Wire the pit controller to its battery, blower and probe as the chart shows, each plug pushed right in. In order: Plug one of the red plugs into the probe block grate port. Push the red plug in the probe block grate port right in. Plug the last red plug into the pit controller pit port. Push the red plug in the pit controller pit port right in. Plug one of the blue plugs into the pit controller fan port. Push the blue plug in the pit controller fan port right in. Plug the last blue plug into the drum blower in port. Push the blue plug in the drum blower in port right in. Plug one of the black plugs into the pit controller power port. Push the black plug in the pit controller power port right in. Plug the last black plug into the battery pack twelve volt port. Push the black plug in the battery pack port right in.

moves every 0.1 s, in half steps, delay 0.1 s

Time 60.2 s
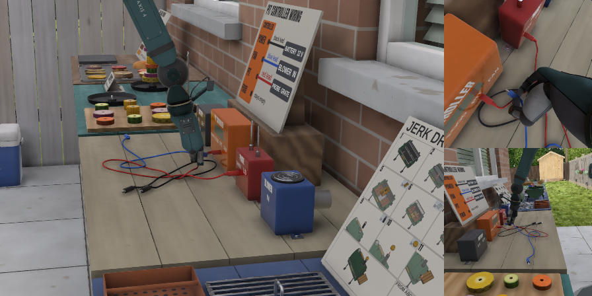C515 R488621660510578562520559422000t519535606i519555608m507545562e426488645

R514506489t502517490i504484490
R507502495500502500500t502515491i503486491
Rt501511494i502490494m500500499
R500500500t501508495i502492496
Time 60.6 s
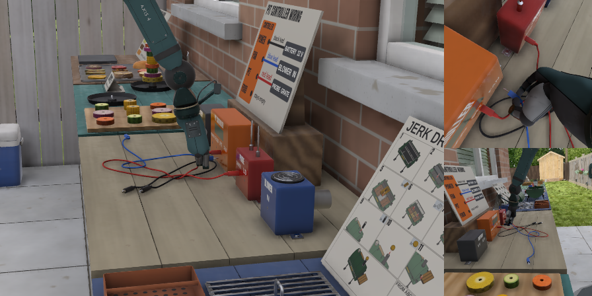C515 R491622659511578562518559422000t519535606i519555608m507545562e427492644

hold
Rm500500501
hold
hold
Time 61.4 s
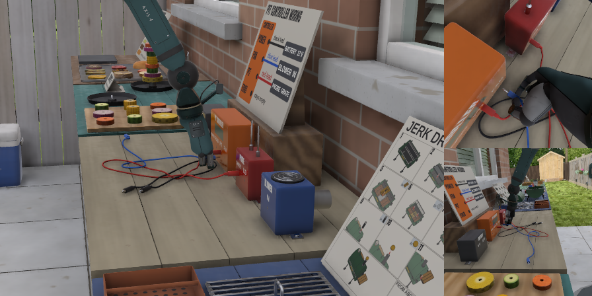C515 R492623659506579561524558422000t519535606i520555609m507545562e428493644

R511498502
R509500503
R509500503
R507500503
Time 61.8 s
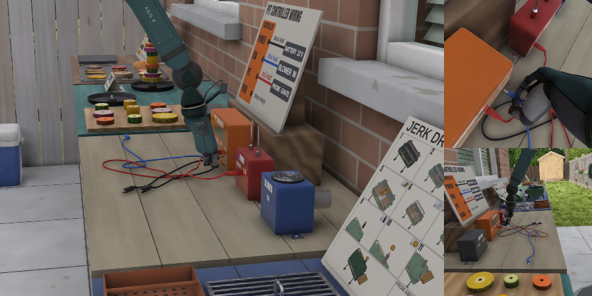C515 R495622659506579561524558422000t519535606i520555609m507545562e428494644

R504500501
R506500501
Rt501510495i500491494
Rt501509495i500492495
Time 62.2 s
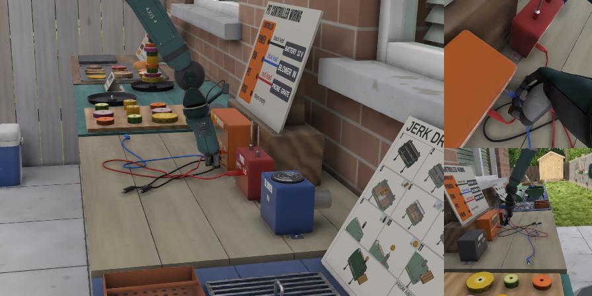C515 R496623659506579561524558422000t519535606i520555609m507545562e428495644

Rt501511494i501490494
Rt502510494i502491495
Rt502509495i502492496
R504500501
R508498501t501511494i501490494
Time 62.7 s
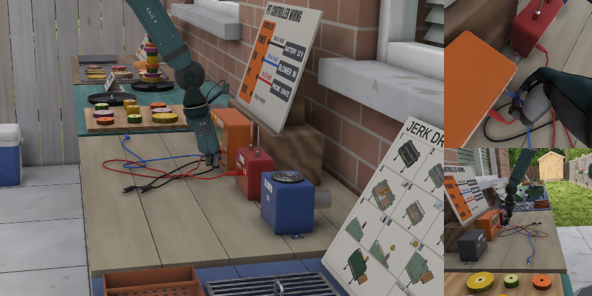C515 R496622659506579561524558422000t519535606i519555608m507545562e428495644

R511498502t501513492i501488492
R511498504t502515491i502487491
Rt503517490i503485490
Rt503518489i503483488
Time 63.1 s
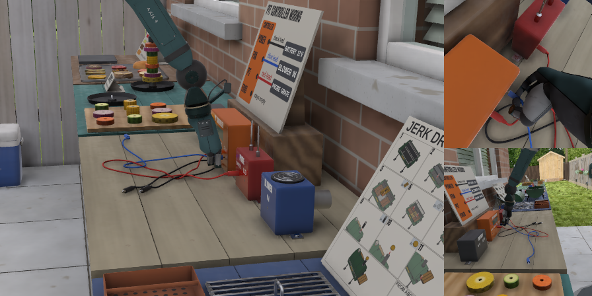C515 R497622660506579561524558422000t519535606i520555608m507545562e428496644

Rt503519488i503482487
hold
R504500501i504483488
Rt502515492i503486492
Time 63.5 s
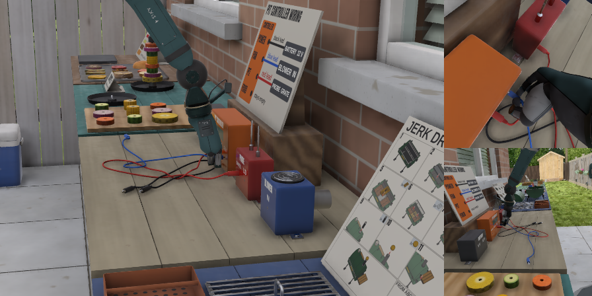C515 R497622660506579561524558422000t518535606i519555608m507545562e428496644

R502500502t501505497i501495497
R500500500t500499500i500501500
Rt500496501i499503500
R498500498t500495501i499504500
